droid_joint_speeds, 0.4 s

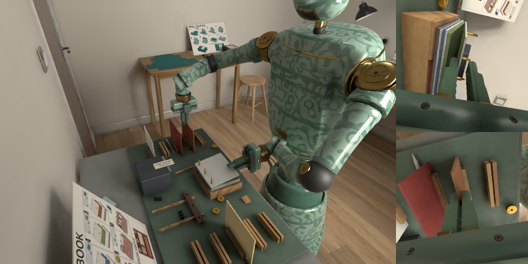R joints 59 55 -58 106 108 -116 -7, 463 -300 115, 0 0 -100, -100 0 0, 3. L joints 55 13 -117 107 15 -140 73, 407 27 78, 99 -1 -15, 15 0 99, 14. Torso joints 308. Base. Camera 799 627 699, -33 -77 -54, -91 41 -2

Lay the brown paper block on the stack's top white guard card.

[0.15, 0.03, -0.04, 0.08, 0.19, -0.13, 0.14, 1.00, -0.11, 0.12, 0.00, 0.16, -0.08, -0.13, 0.00, 0.87, 0.000, 0.000, 0.000, 0.000]
